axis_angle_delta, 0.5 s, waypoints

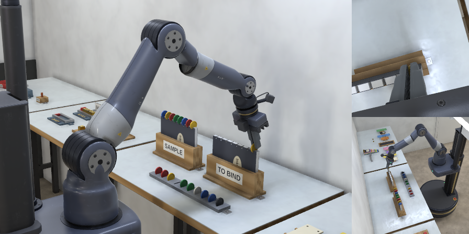R 664 -15 998, 35 0 -94, 1 -100 0, 4. Base. Camera -542 -1137 1569, 59 76 -28, 79 -61 1

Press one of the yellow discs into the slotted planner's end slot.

position: 0.1 0.0 0.2; rotation: 0.47 0.88 -0.03 0.1; gripper: 0.0
base: 0.0 0.0 0.0
